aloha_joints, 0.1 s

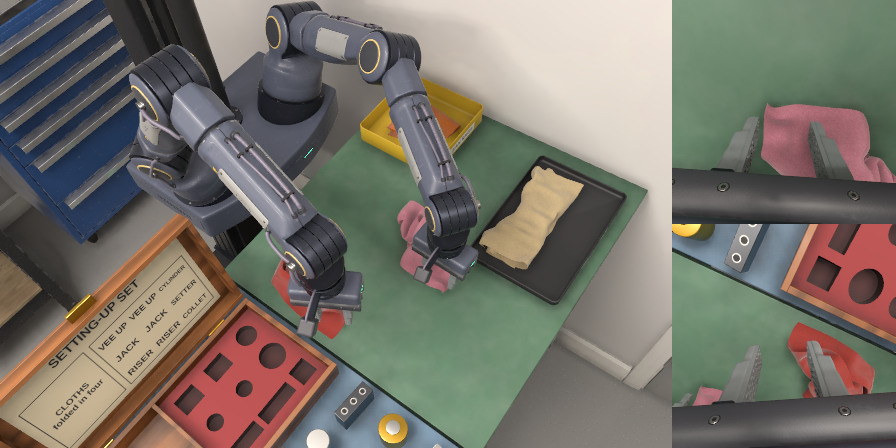R joints -20 37 -35 78 0 68 52, 538 -272 162, 0 0 -100, -87 -50 0, 42. L joints -19 76 14 40 -32 79 -55, 609 -47 42, -5 0 -100, -100 0 5, 46. Torso joints 525. Camera 889 -548 1091, -41 38 -83, 78 62 -10
[-0.335, 1.324, 0.251, 0.695, -0.550, 1.370, -0.967, 0.41, -0.351, 0.638, -0.603, 1.358, -0.002, 1.179, 0.901, 0.38, 0.525]

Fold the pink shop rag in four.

[-0.327, 1.334, 0.246, 0.714, -0.553, 1.340, -0.962, 0.41, -0.351, 0.638, -0.603, 1.358, -0.002, 1.179, 0.901, 0.38, 0.525]
